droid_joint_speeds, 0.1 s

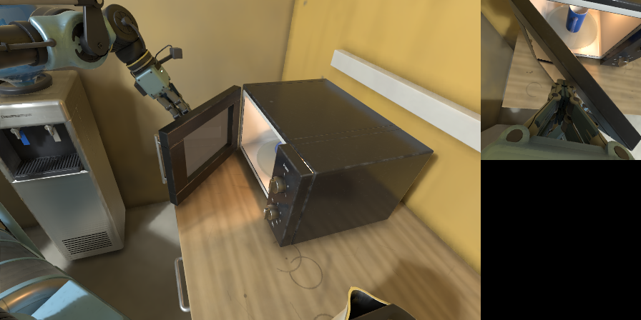R joints -94 -5 95 -28 73 60, 332 579 241, 41 33 -85, 61 -79 0, 0. Camera 735 88 590, -32 71 -63, 89 45 6

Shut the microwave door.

[0.48, 0.00, -0.01, 0.22, -0.24, -0.63, 1.00]
